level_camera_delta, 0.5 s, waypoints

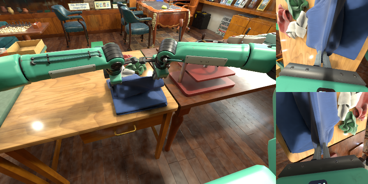R 90 398 566, -12 89 45, -24 -46 85, 7. L -116 394 514, -12 88 45, 23 47 -85, 7. Base. Head -15 42. Camera 1308, 0 67 74, 100 0 0

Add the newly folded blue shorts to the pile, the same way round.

R514542448524500507501 L514544449524500508498 B500500500 E500501
